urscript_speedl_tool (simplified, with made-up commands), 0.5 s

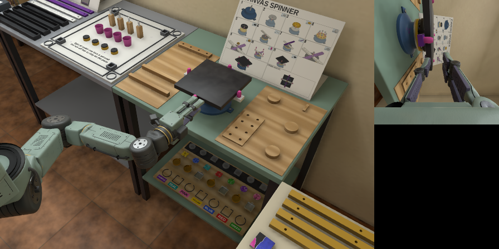R 19 722 798, 62 -1 79, 0 -100 0, 28. Base. Camera 836, -1 71 70, 100 1 0

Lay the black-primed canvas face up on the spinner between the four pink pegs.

speedl(in_tool([0.000, 0.004, -0.002, 0.00, 0.00, 0.00]), a=5)
rq_move(196)
set_base([0.000, 0.000, 0.000])
